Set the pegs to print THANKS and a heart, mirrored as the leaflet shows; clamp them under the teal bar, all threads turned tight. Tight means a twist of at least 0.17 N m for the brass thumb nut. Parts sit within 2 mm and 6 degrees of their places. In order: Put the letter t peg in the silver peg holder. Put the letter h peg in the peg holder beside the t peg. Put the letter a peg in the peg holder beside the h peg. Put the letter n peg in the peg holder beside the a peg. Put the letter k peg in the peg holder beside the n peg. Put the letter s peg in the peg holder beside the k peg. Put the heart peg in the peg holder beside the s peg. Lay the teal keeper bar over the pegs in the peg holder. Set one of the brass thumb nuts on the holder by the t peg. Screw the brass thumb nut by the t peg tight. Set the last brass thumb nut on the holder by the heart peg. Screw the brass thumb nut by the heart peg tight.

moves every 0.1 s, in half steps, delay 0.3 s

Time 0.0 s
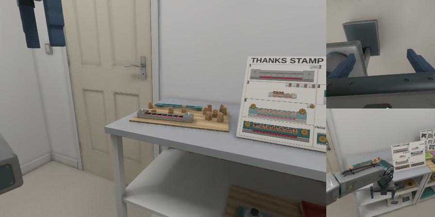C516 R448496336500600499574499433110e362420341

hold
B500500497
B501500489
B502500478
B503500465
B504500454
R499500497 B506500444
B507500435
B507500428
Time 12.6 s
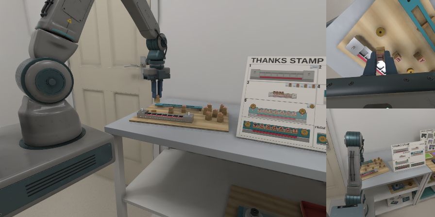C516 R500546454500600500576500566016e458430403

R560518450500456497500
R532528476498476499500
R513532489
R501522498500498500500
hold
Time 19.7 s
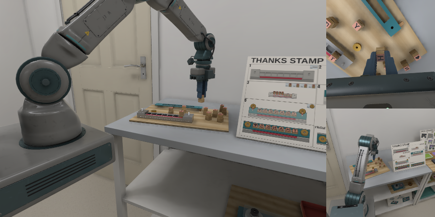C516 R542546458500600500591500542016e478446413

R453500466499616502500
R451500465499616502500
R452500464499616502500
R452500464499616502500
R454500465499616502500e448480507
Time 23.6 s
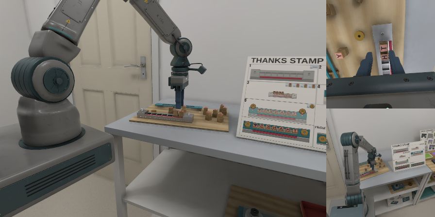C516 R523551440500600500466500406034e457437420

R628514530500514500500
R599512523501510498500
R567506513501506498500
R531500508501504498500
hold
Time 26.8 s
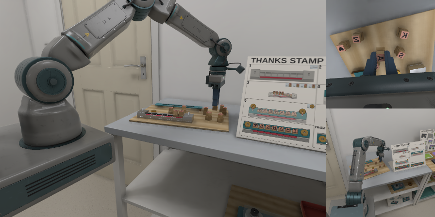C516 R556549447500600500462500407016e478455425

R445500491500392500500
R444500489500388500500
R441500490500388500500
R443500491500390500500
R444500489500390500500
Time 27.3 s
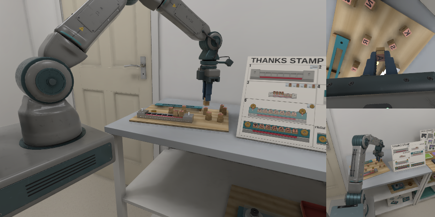C516 R544546445500600500542500409016e473444417

R444500489501388498500e477470467
R442500488501388498500
R441498490500388500500
R443498491500388500500
R445500491500388500500
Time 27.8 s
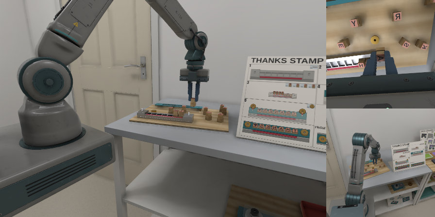C516 R529546443500600500599500483016e467436408

R444500489500390500500
R444500489500392500500
R445502491500396500500
R456510493500416500500
R469522495500440500500
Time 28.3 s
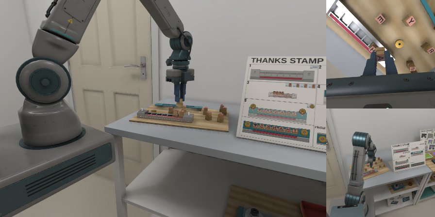C516 R515546441500600500570500571016e462431399

R485530497500466500500
R494530498
R500520500
hold
hold
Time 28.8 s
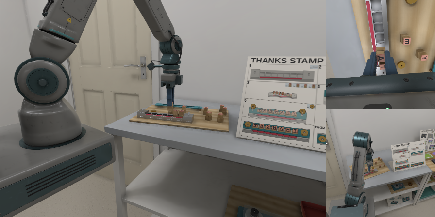C516 R508551440500600500530500595016e463430398

hold
R500508500
R499516502
R499520502
R500520500
R501518498
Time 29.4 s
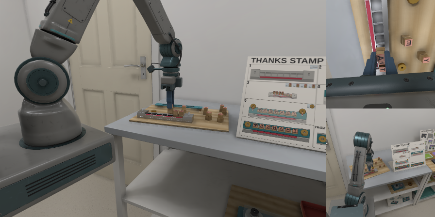C516 R508553440500600500531500595016e464431398

R500516500
R500510500
hold
hold
R500500500500500500510
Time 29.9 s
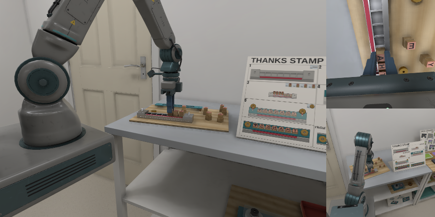C516 R508558440500600500531500595016e467433400

hold
hold
hold
hold
hold
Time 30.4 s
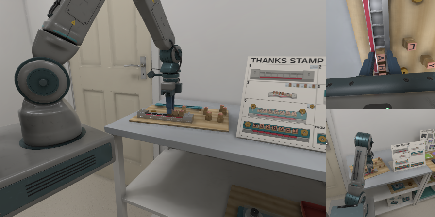C516 R508558440500600500531500595026e467433400

R503478500
R510460503500502500508
R535460510
R562478517500504500500
R596494524500506500500
R617498529500508500500
R626500533500508500500
R628502534500510500500
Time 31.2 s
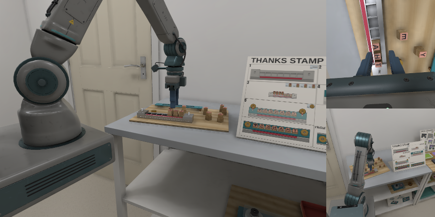C516 R517551442500600500533500594034e470435400

R628504534501510498500
R626506533501508498500
R622508532501508498500
R611510530500508500500
R584508523
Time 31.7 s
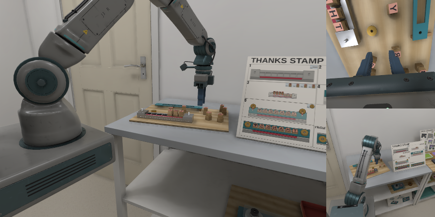C516 R548552450500600500540500592034e488452406

R556504515501504498500
R527498507
hold
hold
hold
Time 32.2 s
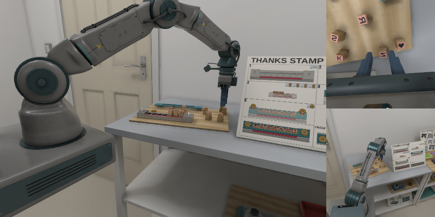C516 R570553455500600500545501589034e499469411

R500506500
R498514499
R498524499
R498528499
R500528500
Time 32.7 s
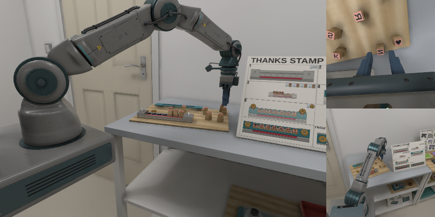C516 R571554455500600500545500589034e499469411

R500520500
R500510500
hold
hold
R500500500500500500479
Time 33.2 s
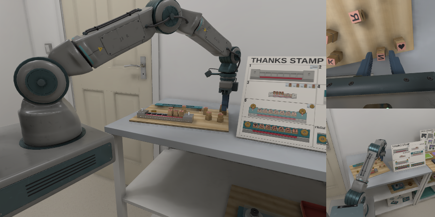C516 R570560455500600500545500589034e500471411

hold
hold
hold
hold
R500498500500500500497
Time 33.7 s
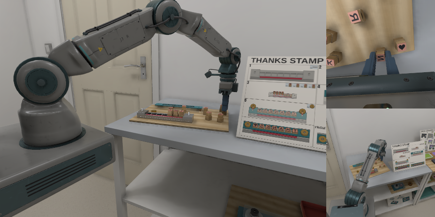C516 R570560455500600500545500589016e500471411

R500498500500500500497
R500498500500500500497
R500500500500500500497
R500496500500500500497
R500478500500500500497
R497454500500500500497
R490434497500500500497
R475432494500500500497
R445452488500496500497e456430486
R414480483500494500497
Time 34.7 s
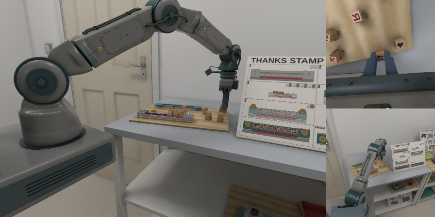C516 R570554455500600500545500589016e498467411

R390496476500492500500
R378498475499492502500
R373498471499492502500
R372500473499492502497
R373500471500492500497
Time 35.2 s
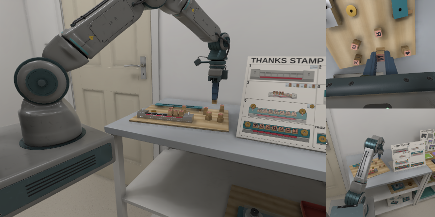C516 R552546451501600500541500591016e484448405

R373500471499492502497
R376500474499492502497
R385502475499492502497
R409512480499494502497
R437524485499496502497
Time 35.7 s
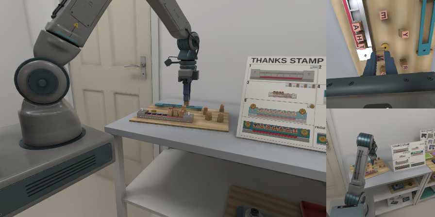C516 R520546445501600500535500594016e465432399

R470532494499498502497
R490530497502498501497
R498520499500500500497
R501508498500500500497
R502500501500500500497
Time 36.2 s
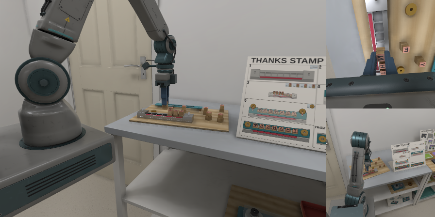C516 R503551442500600500531500595016e460429398

R502498501500500500497
R500500500500500500497
R500502500500500500497
R502506501500500500497
R502508501500500500497
